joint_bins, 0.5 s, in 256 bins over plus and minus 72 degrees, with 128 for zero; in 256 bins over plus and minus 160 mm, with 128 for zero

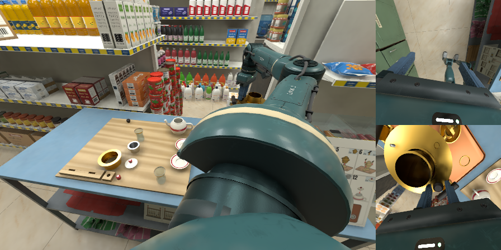R joints 71 108 -74 50 -84 91 140, 124 -796 1052, 0 -1 -100, 29 96 -1, 32. L joints -34 126 35 94 118 -84 24, 452 369 1133, 0 0 -100, 0 -100 0, 110. Torso joints 442. Base. Head -63 38. Camera 69 -77 1383, 36 -70 -62, -89 -46 0

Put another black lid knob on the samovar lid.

126 127 132 127 126 130 128 73 128 128 128 128 128 128 128 255 128 128 128 128 128 128
